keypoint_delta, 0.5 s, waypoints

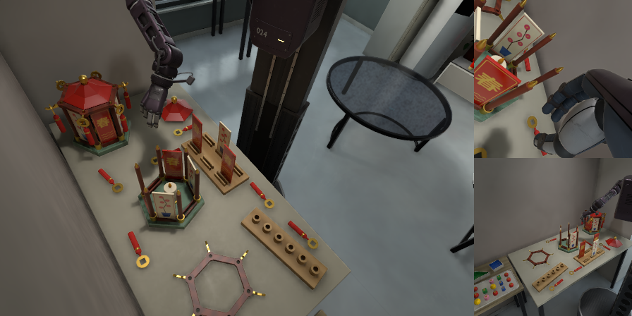R -179 656 638, -17 99 4, -22 0 -98, 22, tips 12 22 105, 20 57 106, 5 56 106, -8 34 55, -18 33 50. Base. Camera 910, 10 78 61, 99 -12 0

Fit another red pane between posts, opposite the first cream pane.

R498514509500500502500500502t500500500i500500500m500500500l500500500 B500500500
